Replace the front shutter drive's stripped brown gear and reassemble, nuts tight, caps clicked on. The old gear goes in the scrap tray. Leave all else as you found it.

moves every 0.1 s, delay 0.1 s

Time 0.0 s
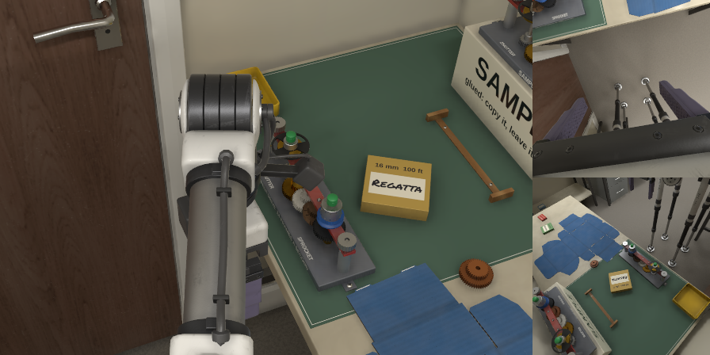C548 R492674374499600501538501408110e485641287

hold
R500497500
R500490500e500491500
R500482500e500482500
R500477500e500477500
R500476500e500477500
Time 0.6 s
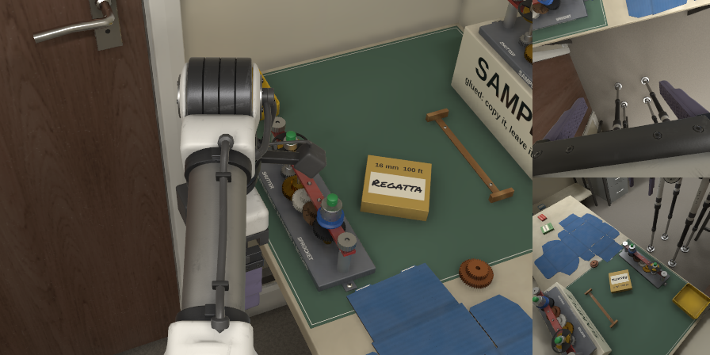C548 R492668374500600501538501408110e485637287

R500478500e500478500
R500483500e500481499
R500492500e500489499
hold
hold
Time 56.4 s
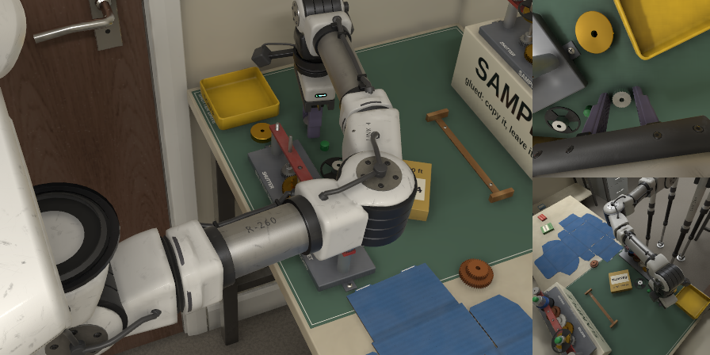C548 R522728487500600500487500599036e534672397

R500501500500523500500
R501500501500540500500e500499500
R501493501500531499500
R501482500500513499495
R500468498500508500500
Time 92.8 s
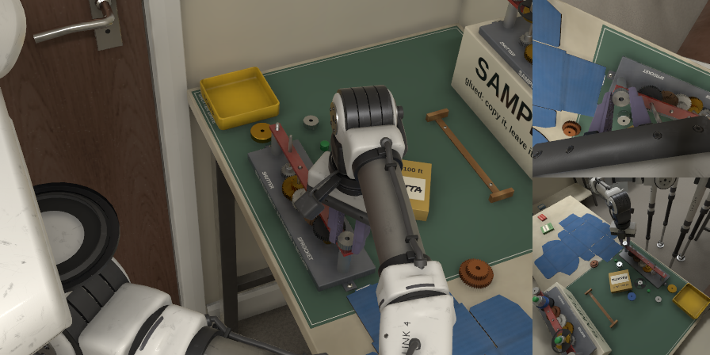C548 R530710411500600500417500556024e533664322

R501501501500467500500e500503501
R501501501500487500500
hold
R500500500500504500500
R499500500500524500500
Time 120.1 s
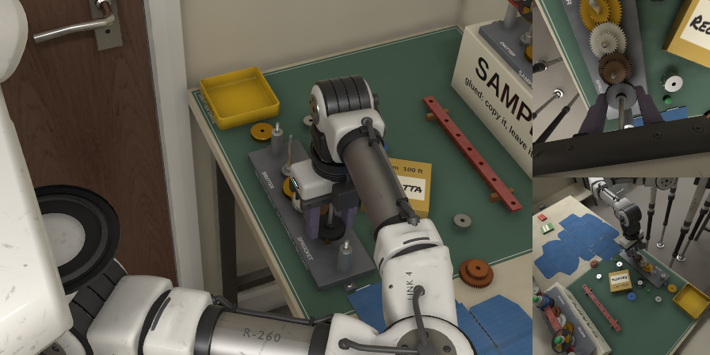C548 R525717423500600500593500536042e538660334

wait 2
R500494500
R500487500
R500477500
R500469500e498483501
R501461500e497477501
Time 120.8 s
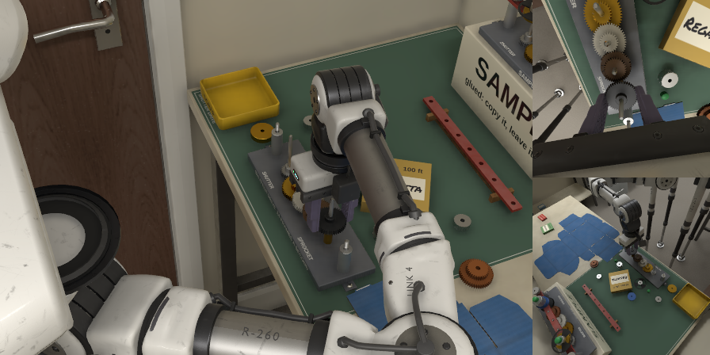C548 R525711423500600500593500536042e537658334

R504458501
R520472501
R537491502
R545510502e502508501
R545521503e503512502
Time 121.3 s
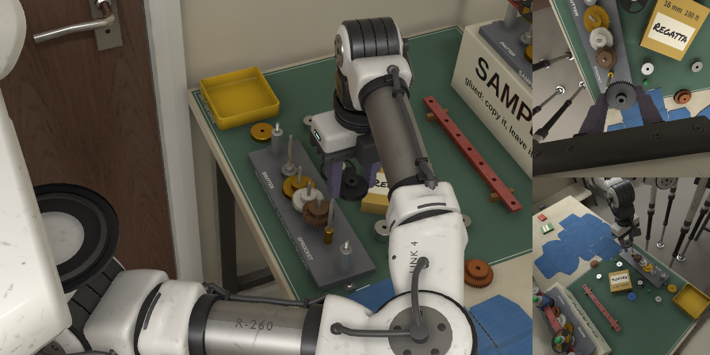C548 R531695423500600500593500536042e537651334

R543527503e503514502
R541530502
R536532501
R530533502
R520532502
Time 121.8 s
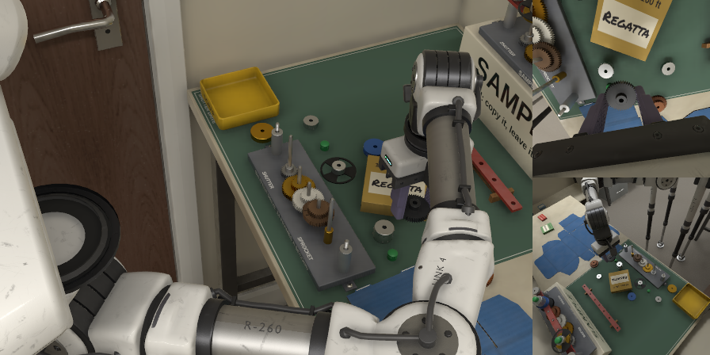C548 R556709425499600500593501536042e538659336

R512530501e501512501
R505527500
R502522500
R500516500
R500511500
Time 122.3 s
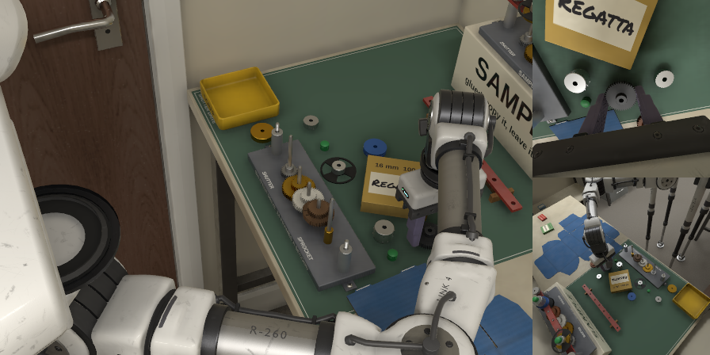C548 R562725425500600500593500536042e539667338

hold
hold
R499501500500500500512
hold
hold
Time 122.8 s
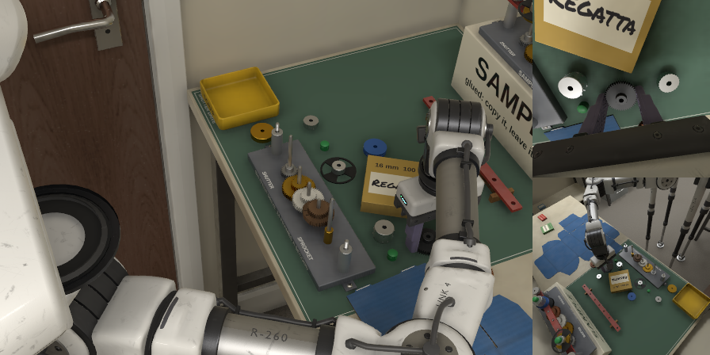C548 R562727425500600500593500536043e539668338

R500501500
R500499500
R500491500
R499481500500500500506
R495468501e499481499
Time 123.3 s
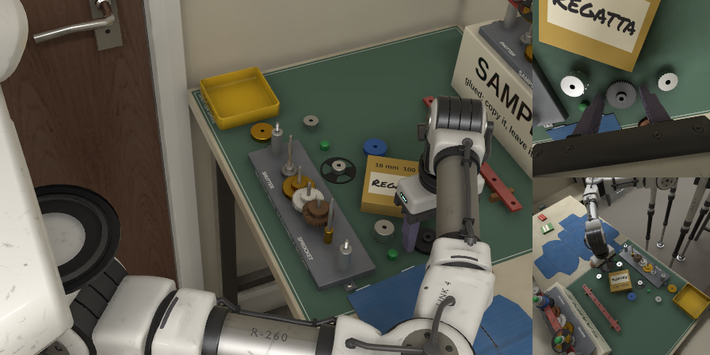C548 R562725425500600500593500536060e539668338

R488458502
R477456504
R467460505
R459465507e498479503
R455470508e498479504
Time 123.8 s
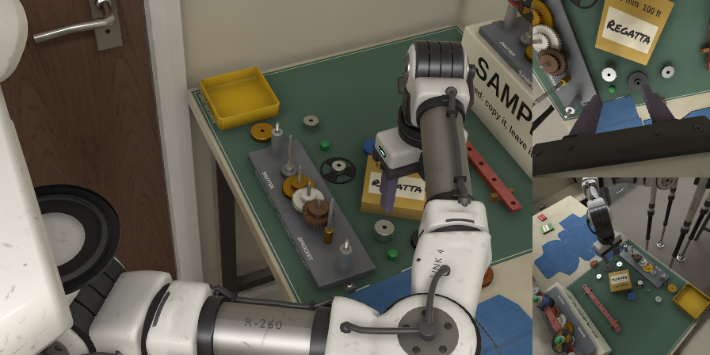C548 R550704427500600500593500536060e539657338

R451479508e499484507
R450491508e501493509
R457510507e502500509
R467528506
R480536504
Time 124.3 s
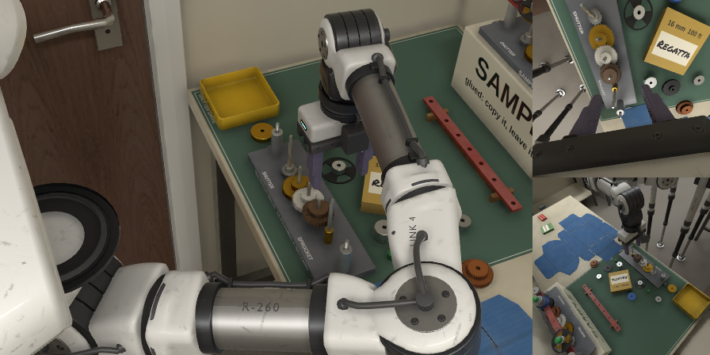C548 R526700431501600500593500536060e538651342

R491536502
R497532500
R499526500e501510500
R500518500
R500512500
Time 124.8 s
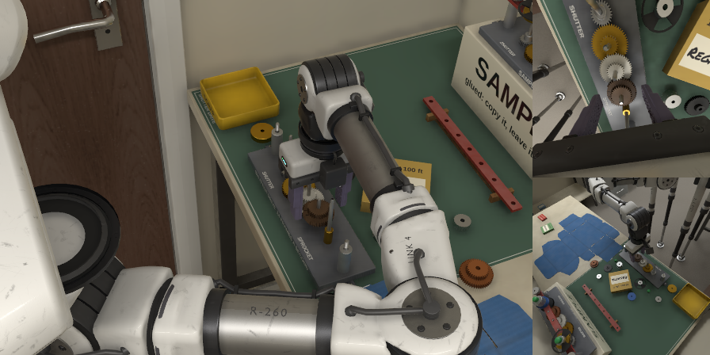C548 R522717432500600499593500536060e540659343

R500506500
hold
hold
R500500500500500500473
hold
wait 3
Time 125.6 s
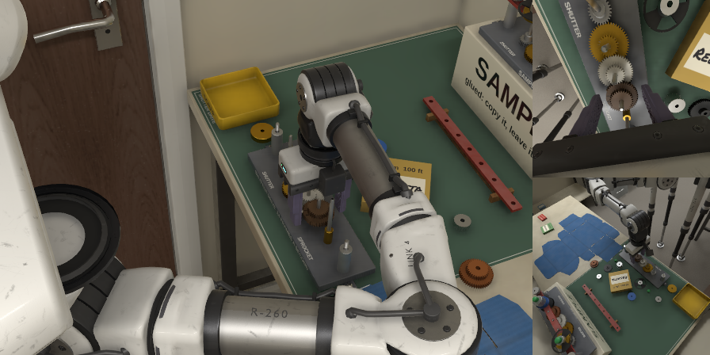C548 R522719432500600500593500536058e540660343

hold
hold
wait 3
R500493500
R500484500
R500474501
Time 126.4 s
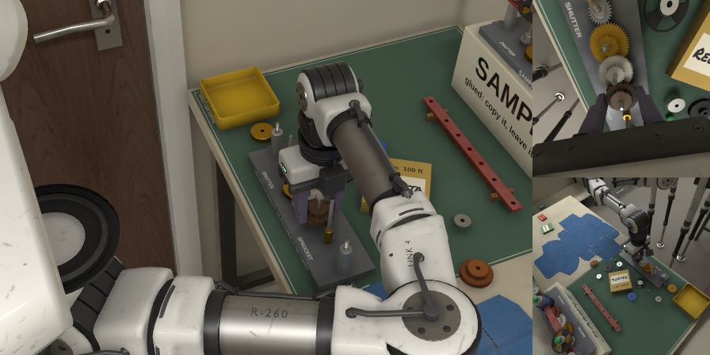C548 R522719432500600500593500536043e540660343

R499466503
R494462514e499477517
R488464528
R483475540
R480488547e499489552
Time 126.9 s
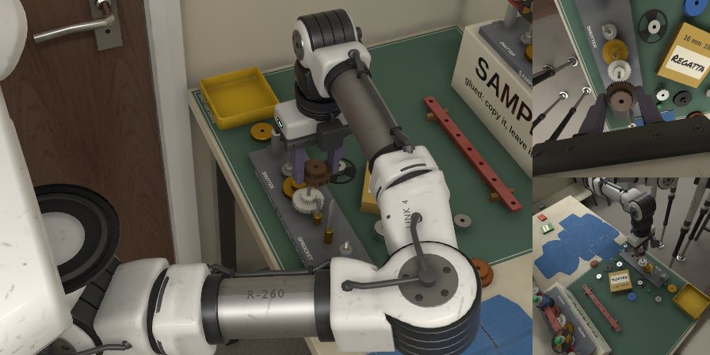C548 R519700438500600500593500536043e540651351

R479497550e496492554
R479502551e494497552
R479507550e491502553
R479510550e489505550
R479513549e486506549
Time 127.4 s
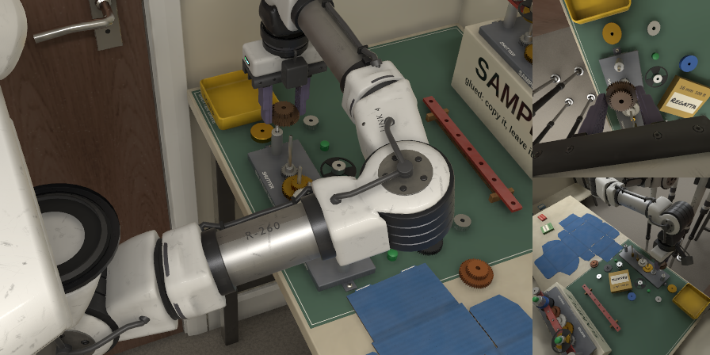C548 R509698462500600499593501536043e537648380

R479516548e483508548
R480519547e481510545
R481521545e480512541
R485523537e482512534
R489524528
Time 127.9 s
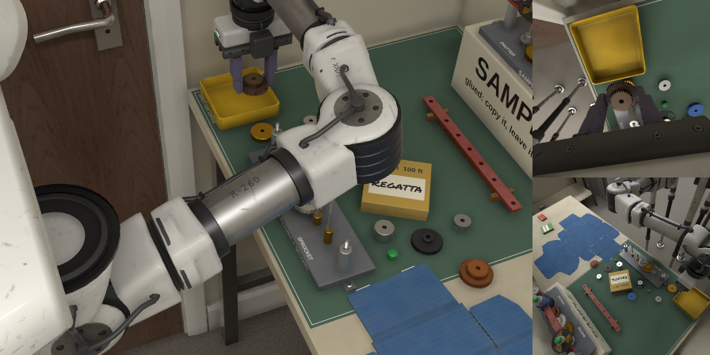C548 R497707491500600499593501536043e527652406

R494520516
R497516506501500500500
R500508502
R501503500
hold
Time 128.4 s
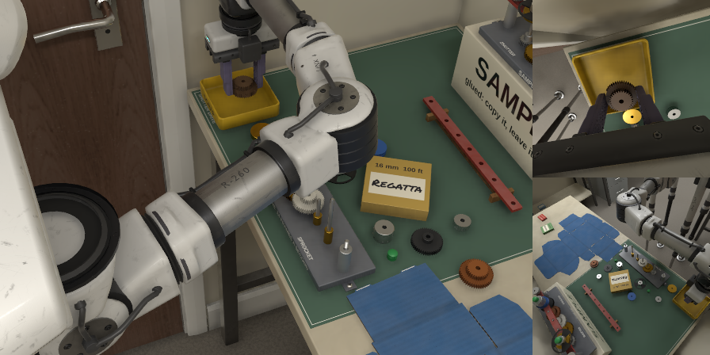C548 R493717499500600500593500536043e524657414

hold
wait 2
R499508499
R498516499
R498520499
R499518500
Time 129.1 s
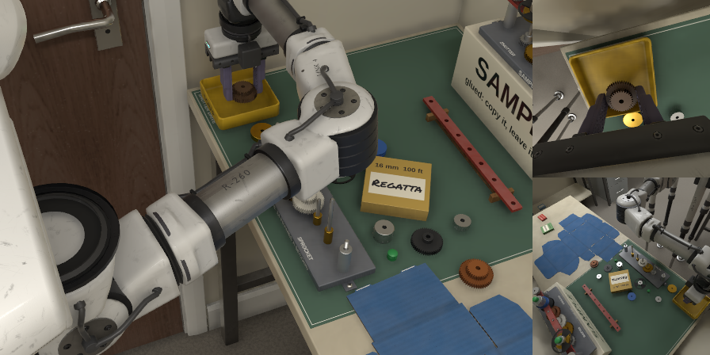C548 R493720499500600500593500536043e524660413

R500514500
R500509500
R500504500
hold
R500502500
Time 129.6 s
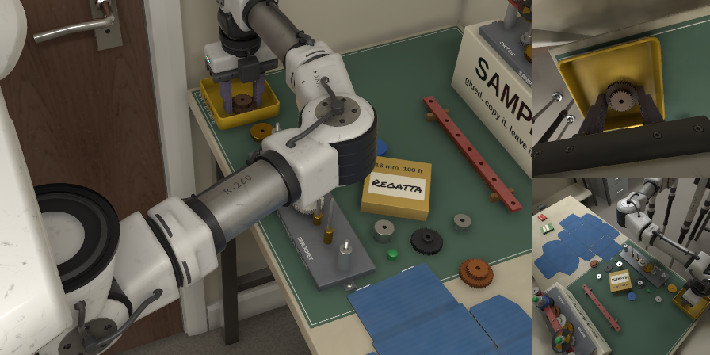C548 R493727499500600500593500536043e524663414

hold
R500502500500500500512
hold
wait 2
R500500500e500495499
R500493500
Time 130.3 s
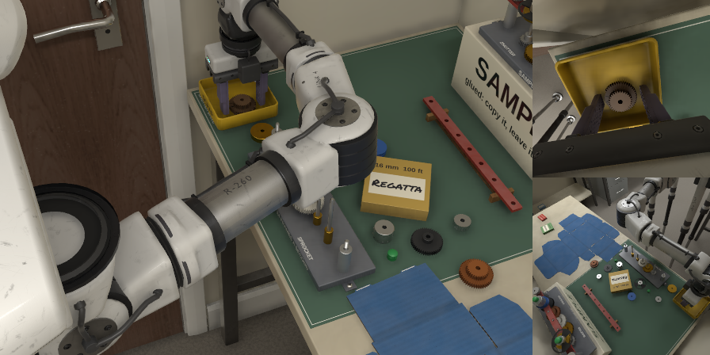C548 R493727499500600500593501536055e524663414

R500482500500501499505
R502469498500508499500
R506463494500515500500
R517469482501518500500e512481478
R529481470500519500500e519485466
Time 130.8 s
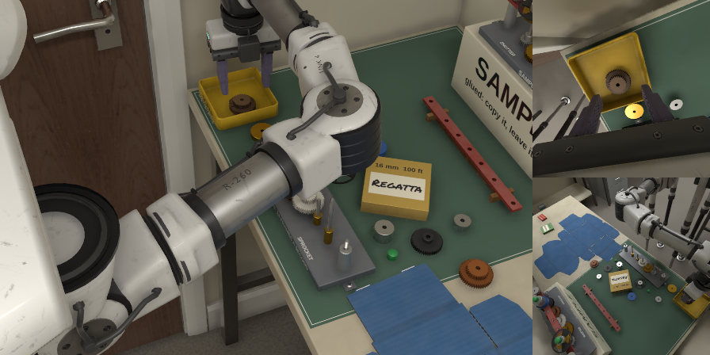C548 R495713497500600500598500521060e524657412

R536490464500520500500e521489460
R536494462500518500500
R536496462500511500500
R536498463499505500500e515499459
R537500463e513499457
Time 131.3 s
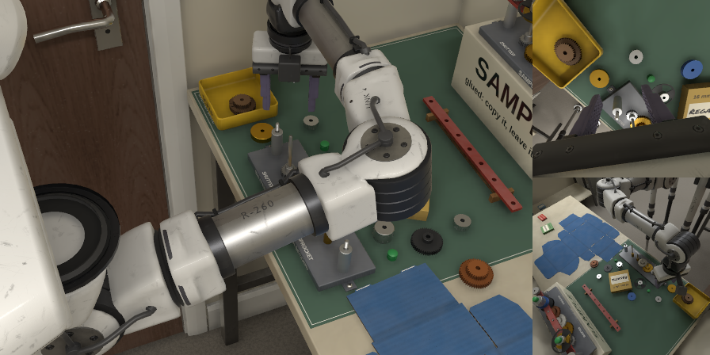C548 R514709477500600501600500493060e535652391

R537500462e511501457
R536501462e508500458
R536501463e506502458
R537501463e504503460
R536502462e502503461
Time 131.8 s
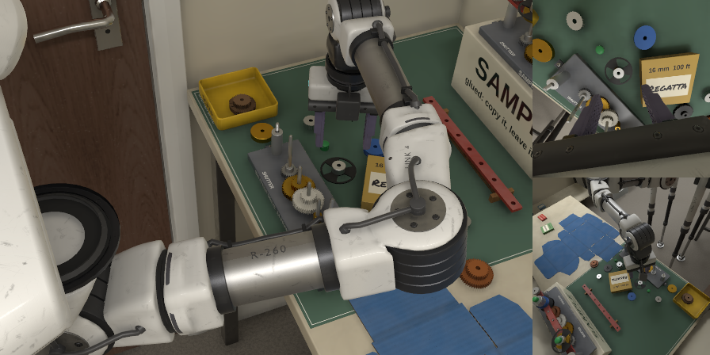C548 R534709456500600500600500492060e540652368

R536503462e500502462
R536503463e499504466
R536504463500500501500e497503466
R536505462
R537506462
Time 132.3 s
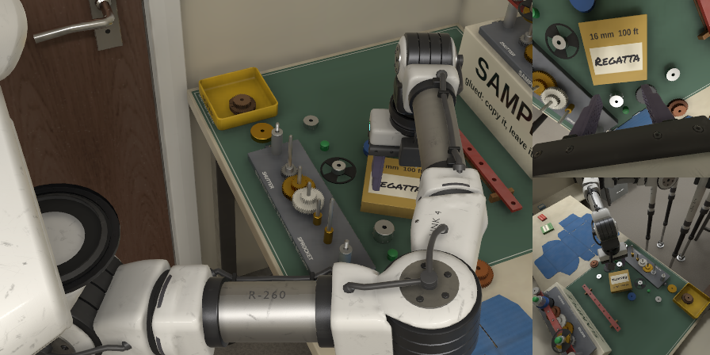C548 R554711435500600501600500492060e540654347

R536507463
R535509464e495504477
R533511465e495503480
R529512470
R523514477
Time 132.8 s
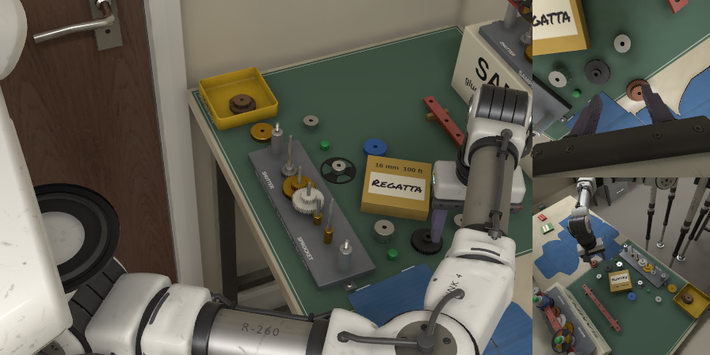C548 R571715417500600500600500492060e537657333

R514514487
R505512494
R501508498
hold
hold
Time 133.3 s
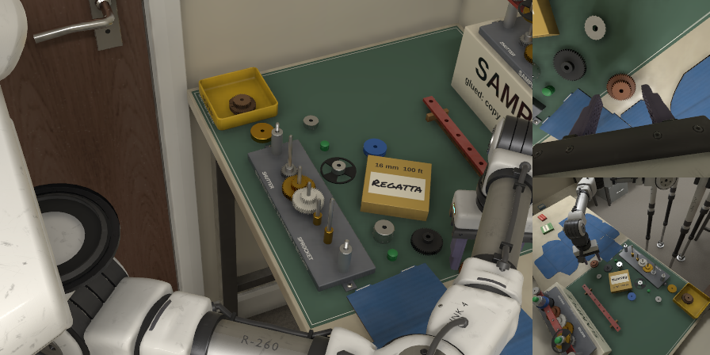C548 R578721410500600501600500492060e536662329

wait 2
R500502502
R501506503499500500500
R501512503
R500515501
R500513500e500503500
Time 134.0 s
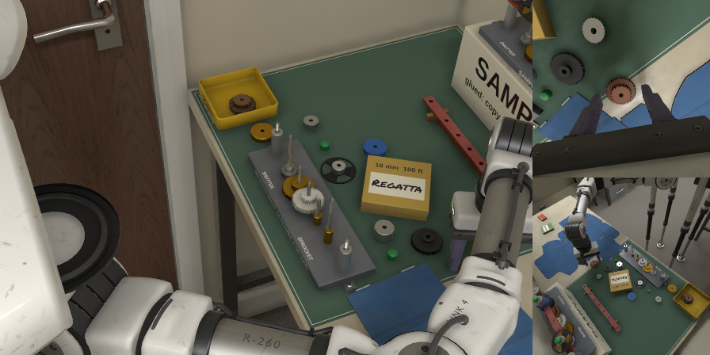C548 R578724411500600499600500492060e537663331

R500509500
R500504500
hold
R500502500500500500474
hold
hold
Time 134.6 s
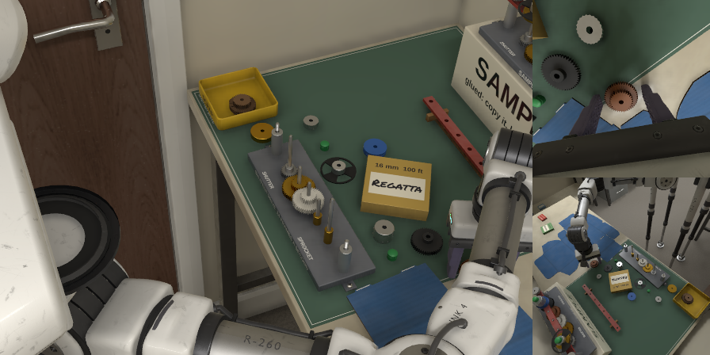C548 R578728411500600500600500492060e537664331

hold
hold
R501502500
hold
hold
R500493501500497500500
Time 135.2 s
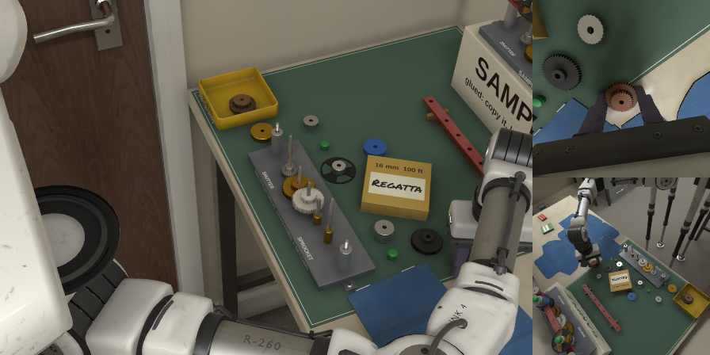C548 R578728411500600500600500492043e537664331

R497483501500494500500
R488470505500493500500
R478462508500493500500e498480499
R468460512500493500500e497476499
R461464514500492500500e497479500
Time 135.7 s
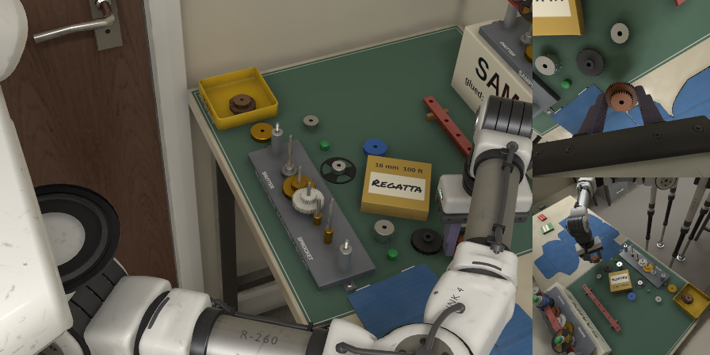C548 R571714414500600500600500503043e536659331

R457469515500492500500e498483504
R456471517500493501500e499484506
R454475517500493501500e500485510
R452479518500493500500e501488512
R450485519500493500500e501488514
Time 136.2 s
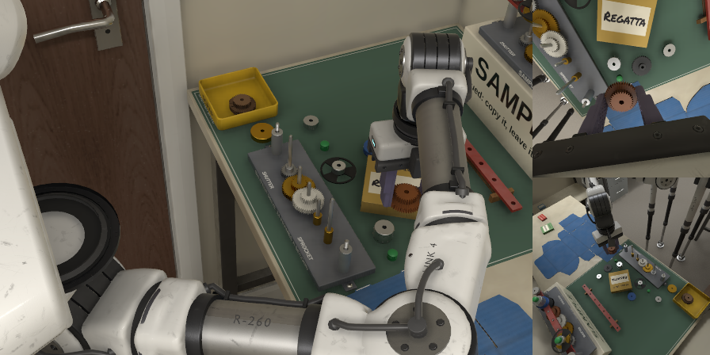C548 R547698423501600500598499517043e535648333

R450492519500493501500
R454505517500492501500
R460518515500492501500
R475528509500493501500e505510512
R490531504500493500500e504512506
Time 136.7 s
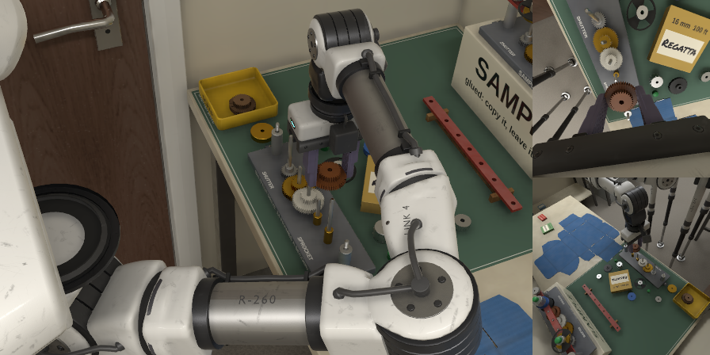C548 R523700432500600500595500531043e537646342

R498526501e503512501
R500518500
R500509500
hold
hold
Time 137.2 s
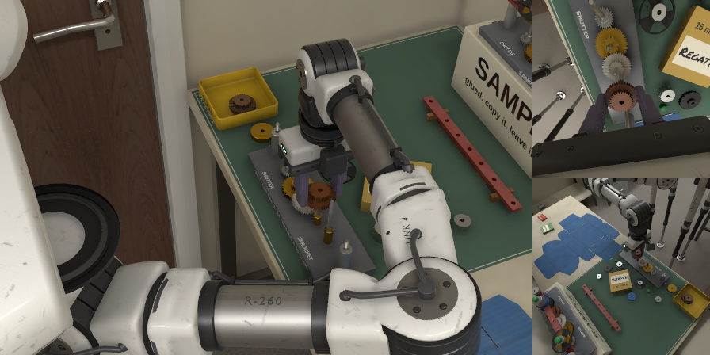C548 R522710432500600500593500536043e539651344

hold
R500501499
R501503499
R501504499
R500506500
R500510500
R500513500
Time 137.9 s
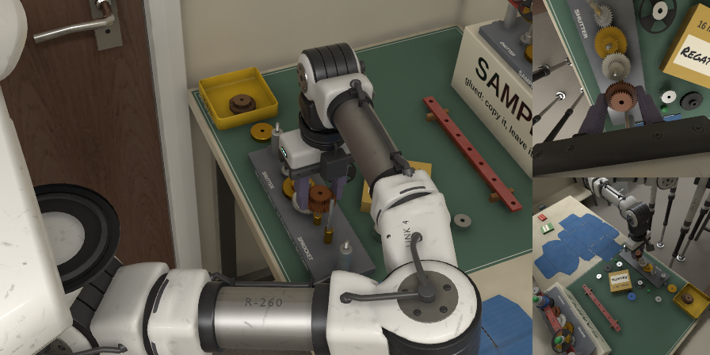C548 R522712432500600500593500536043e539652343

R500514500
R500513500
R500510500
R500507500
R500504500
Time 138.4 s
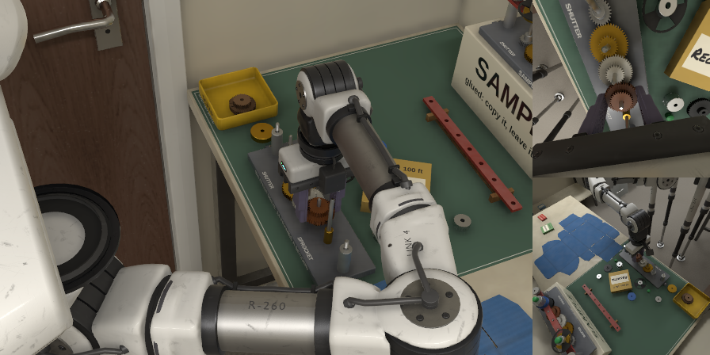C548 R522719432500600500593500536043e540656344

hold
hold
R500502500500500500512
hold
hold
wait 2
